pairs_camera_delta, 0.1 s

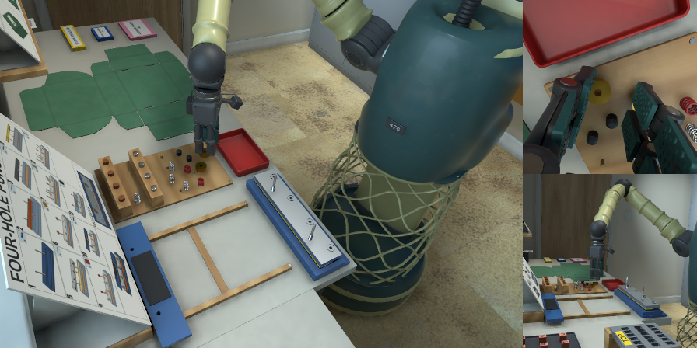R -143 -83 1041, -10 70 70, -10 69 -71, 38. Base. Camera 756, 11 -70 -70

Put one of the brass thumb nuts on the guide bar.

position x=-6 y=-7 z=+7 rotation rx=+0.5 ry=-3.3 rz=-3.4 | base forward=+0 left=+0 turn_left=+0.0
